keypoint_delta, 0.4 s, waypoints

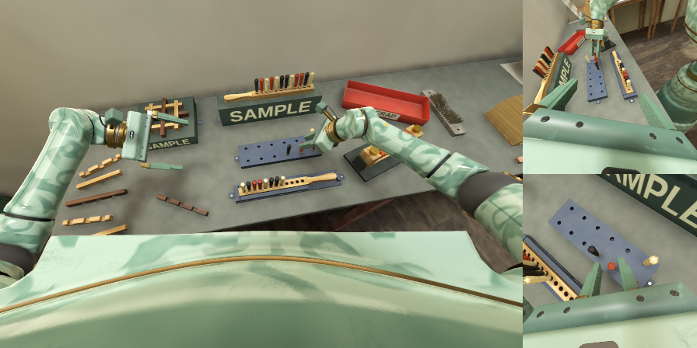R 156 583 416, -49 82 30, 48 -3 88, 30. L -212 437 303, 89 44 9, -10 38 -92, 110. Camera 678, 0 90 45, 100 0 0

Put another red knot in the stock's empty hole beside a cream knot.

R499530499503500509508499507 L500500500
